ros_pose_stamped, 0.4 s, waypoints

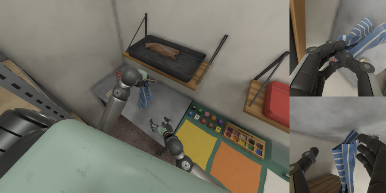R 416 47 133, 65 49 -58, -65 75 -10, 80, tips 0 -50 145, 23 48 147, 0 48 146, -23 48 147. L 543 212 346, 68 5 -73, -73 -5 -68, 0, tips 0 5 142, 23 5 142, 0 -10 150, -23 10 142. Base. Head 23 54. Camera 120 28 814, 53 22 -81, 39 -92 0
right_pose: {position: {x: 0.4157, y: 0.0473, z: 0.1329}, orientation: {x: -0.331, y: 0.824, z: 0.118, w: 0.443}}
right_gripper: {position: 0.0796}
right_thumb: {thumb_x: 0.0000, thumb_y: -0.0495, thumb_z: 0.1451}
right_index: {index_x: 0.0230, index_y: 0.0477, index_z: 0.1467}
right_middle: {middle_x: 0.0000, middle_y: 0.0478, middle_z: 0.1463}
right_ring: {ring_x: -0.0230, ring_y: 0.0476, ring_z: 0.1465}
left_pose: {position: {x: 0.5432, y: 0.2120, z: 0.3458}, orientation: {x: -0.680, y: 0.636, z: -0.248, w: 0.266}}
left_gripper: {position: 0.0000}
left_thumb: {thumb_x: 0.0000, thumb_y: 0.0045, thumb_z: 0.1419}
left_index: {index_x: 0.0230, index_y: 0.0051, index_z: 0.1419}
left_middle: {middle_x: 0.0000, middle_y: -0.0100, middle_z: 0.1497}
left_ring: {ring_x: -0.0230, ring_y: 0.0099, ring_z: 0.1419}
base: {forward: 0.0000, left: 0.0000, turn_left: 0.000}
head: {pan: 0.397, tilt: 0.950}

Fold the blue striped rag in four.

right_pose: {position: {x: 0.4156, y: 0.0472, z: 0.1328}, orientation: {x: -0.332, y: 0.824, z: 0.118, w: 0.443}}
right_gripper: {position: 0.0803}
right_thumb: {thumb_x: 0.0000, thumb_y: -0.0500, thumb_z: 0.1451}
right_index: {index_x: 0.0230, index_y: 0.0481, index_z: 0.1467}
right_middle: {middle_x: 0.0000, middle_y: 0.0482, middle_z: 0.1463}
right_ring: {ring_x: -0.0230, ring_y: 0.0480, ring_z: 0.1465}
left_pose: {position: {x: 0.5433, y: 0.2120, z: 0.3462}, orientation: {x: -0.680, y: 0.636, z: -0.248, w: 0.266}}
left_thumb: {thumb_x: 0.0000, thumb_y: -0.0077, thumb_z: 0.1345}
left_index: {index_x: 0.0230, index_y: 0.0050, index_z: 0.1417}
left_middle: {middle_x: 0.0000, middle_y: 0.0093, middle_z: 0.1406}
left_ring: {ring_x: -0.0230, ring_y: 0.0102, ring_z: 0.1417}
base: {forward: -0.0001, left: 0.0001, turn_left: 0.000}
head: {pan: 0.395, tilt: 0.948}
